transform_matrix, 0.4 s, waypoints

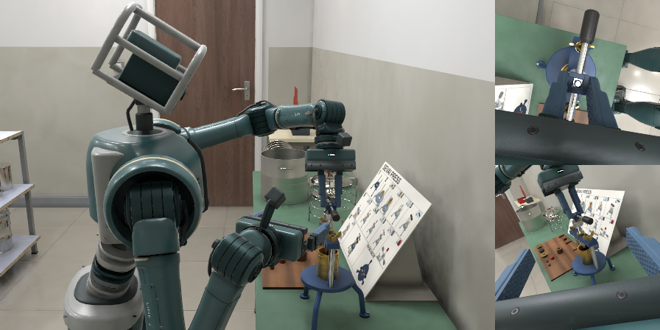R 301 -279 324, 60 79 -7, 80 -61 -3, 110. L 442 -69 284, -6 -37 -93, -99 16 0, 23. Base. Camera 88 -1098 655, 15 96 -26, 99 -15 0
right matrix: 0.068 0.795 0.603 0.301 0.036 -0.606 0.795 -0.279 0.997 -0.032 -0.070 0.324; gripper: 0.110
left matrix: -0.149 -0.987 -0.061 0.442 -0.915 0.161 -0.370 -0.069 0.375 0.001 -0.927 0.284; gripper: 0.023
base: 0.000 0.000 0.000

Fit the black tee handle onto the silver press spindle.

left matrix: -0.149 -0.987 -0.061 0.442 -0.915 0.161 -0.371 -0.069 0.376 0.001 -0.927 0.275; gripper: 0.000
